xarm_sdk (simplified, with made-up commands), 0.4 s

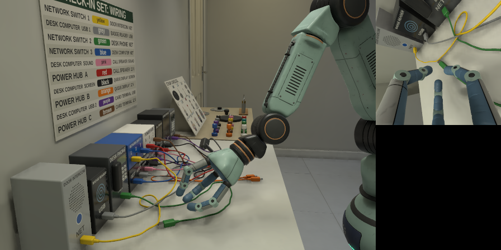R 478 272 63, 73 35 -59, -53 -26 -81, 27, tips 0 -22 146, 19 11 146, -19 11 146. Base. Camera 354 903 381, 18 -96 -22, -98 -19 -1
arm.set_servo_cartesian([478.3, 272.0, 62.6, -126.2, 0.1, -64.2])
arm.set_gripper_position(164)
arm.move_thumb(0.0, -22.3, 146.4)
arm.move_index(18.5, 10.8, 146.2)
arm.move_middle(-18.7, 10.6, 146.2)
base.move(0.0, 0.0, 0.0)

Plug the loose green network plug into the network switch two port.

arm.set_servo_cartesian([479.2, 272.3, 56.6, -126.2, 0.1, -63.7])
arm.set_gripper_position(166)
arm.move_index(18.9, 10.8, 146.3)
arm.move_middle(-19.0, 10.7, 146.3)
base.move(-0.1, 0.0, 0.0)
